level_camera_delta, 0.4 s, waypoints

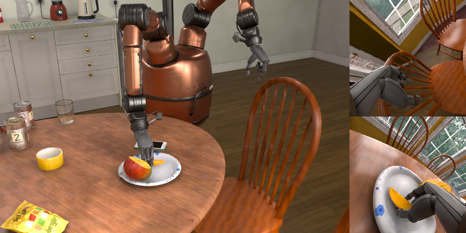R -100 651 1147, 8 100 1, 26 -1 -97, 13, tips 13 20 105, 13 56 106, 5 37 62, -8 34 55. L 306 416 1403, -26 96 8, -79 -26 55, 24, tips 13 -13 105, 13 -63 105, 5 -37 63, -9 -34 55. Camera 665, -1 39 92, 100 2 0

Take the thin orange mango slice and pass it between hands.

R499497501501500500487t500506499i501493499m500500499r500500499 L438520475505499516497t500498500i500501500m500500499r500500500
